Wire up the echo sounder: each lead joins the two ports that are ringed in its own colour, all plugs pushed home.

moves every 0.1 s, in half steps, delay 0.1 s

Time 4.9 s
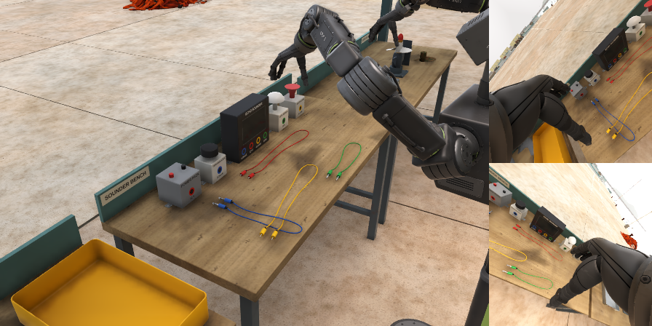C530 R621607642500600500425500566081t513490603i518589604m503590605r489590602l476588586e710580609 L531608555500600500575500434081t513510603i518411604m503410605r489410602l476412586e562581466

hold
R502496499
hold
hold
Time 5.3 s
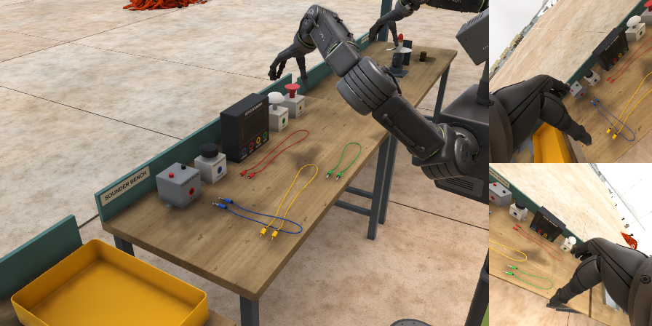C530 R621607643500600500425500566081t513490603i518589604m503590605r489590602l476588586e710580609 L531608555500600500575500434081t513510603i518411604m503410605r489410602l476412586e562581466

B504502504
B512507511
B522513521
B531518530
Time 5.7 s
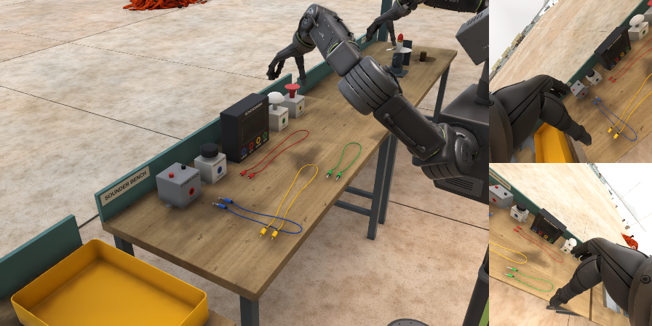C530 R614607642499600500423500564081t513490603i518589604m503590605r489590602l476588586e702580611 L527607552499600500577500436081t513510603i518411604m503410605r489410602l476412586e558581464

B538523538
B545527544
B549531549
B552532551
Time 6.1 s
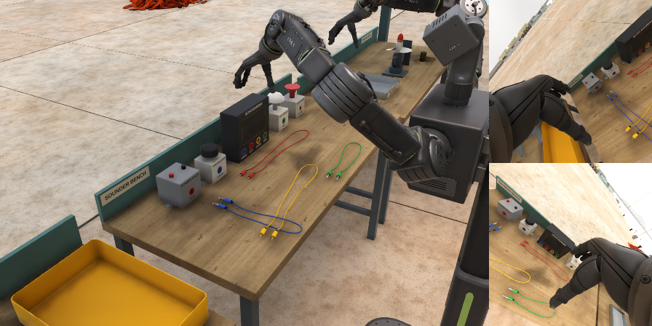C530 R579607639500600500417500555081t513490603i518589604m503590605r489590602l476588586e677580616 L502608540500600500584500445081t513510603i518411604m503410605r489410602l476412586e547582457

B552533552
B551532551
B548530548
B544527543
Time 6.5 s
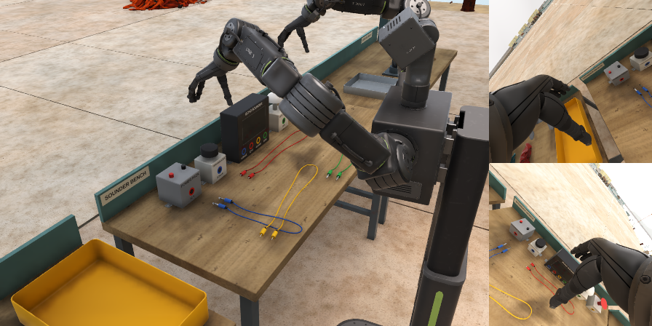C530 R535607628500600500409500542081t513490603i518589604m503590605r489590602l476588586e635580621 L474608518500600500591500458081t513510603i518411604m503410605r489410602l476412586e531581443

B538523537
B529517529
B520511520
B510506510
